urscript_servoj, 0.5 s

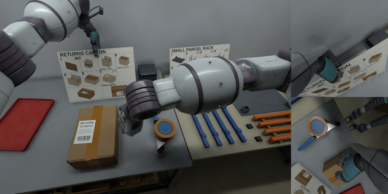R joints 97 38 -96 135 53 -72 -99, 521 37 267, 76 43 -49, -52 -5 -85, 22, tips 21 37 153, 30 79 155, 6 79 155. L joints 103 16 -77 36 74 -85 20, 935 172 306, -50 -1 -87, -87 -1 50, 0, tips 21 -48 152, 30 -66 154, 6 -66 154. Torso joints 508. Base. Head -8 49. Camera 174 -10 756, 66 -9 -75, -13 -99 0
servoj([1.6877, 0.6561, -1.6747, 2.3628, 0.9242, -1.2560, -1.7270]) # right
rq_move(208) # right
set_thumb([0.021, 0.037, 0.153]) # right
set_index([0.030, 0.079, 0.155]) # right
set_middle([0.006, 0.079, 0.155]) # right
servoj([1.7895, 0.2724, -1.3355, 0.6265, 1.2970, -1.4824, 0.3523]) # left
rq_move(255) # left
set_thumb([0.021, -0.048, 0.152]) # left
set_index([0.030, -0.066, 0.154]) # left
set_middle([0.006, -0.066, 0.154]) # left
set_torso([0.508])
set_base([0.000, 0.000, 0.0000])
set_head([-0.1315, 0.8469])

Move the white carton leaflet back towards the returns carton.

servoj([1.6898, 0.6550, -1.6736, 2.3654, 0.9243, -1.2591, -1.7245]) # right
servoj([1.8300, 0.3055, -1.3678, 0.6943, 1.3385, -1.5141, 0.3894]) # left
set_thumb([0.024, -0.074, 0.141]) # left
set_index([0.029, -0.049, 0.146]) # left
set_middle([0.007, -0.057, 0.150]) # left
